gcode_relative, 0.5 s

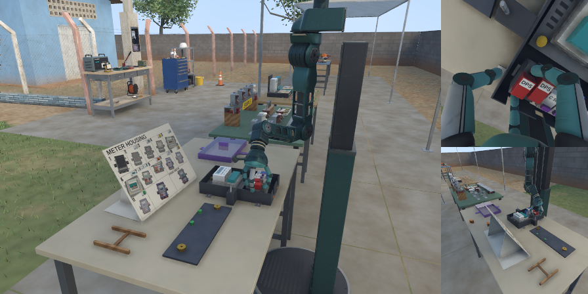R 206 290 67, 0 11 -99, 0 -99 -11, 62, tips 0 -33 151, 36 21 151, -37 21 151. Base. Camera -50 1389 646, 33 -88 -34, -94 -35 0

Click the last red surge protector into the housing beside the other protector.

G91 G1 X-0.8 Y0.1 Z7.4 A0.0 B0.0 C0.0 S80.5
M100 (thumb) 0.0 -2.3 0.1
M100 (index) 2.5 1.5 0.2
M100 (middle) -1.8 1.6 0.8
